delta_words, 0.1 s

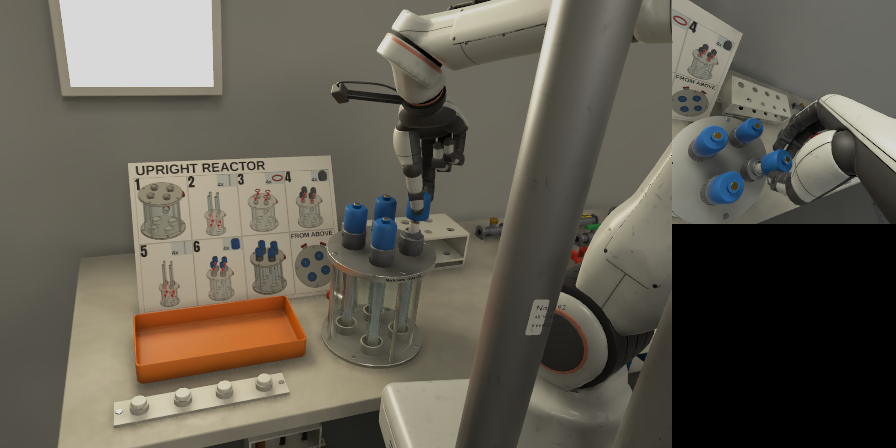R 166 346 872, 16 99 -4, 25 -1 97, 29, tips 21 41 176, 34 91 178, 9 91 177, -15 61 80, -31 59 72. Base. Camera 642, 3 42 91, 100 -7 0

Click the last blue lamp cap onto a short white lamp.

R left 4 down 19 near 2 tipaway 1 tipleft 1 close 15t505541484i496478492m499481492r500500500l501500500 B500500500
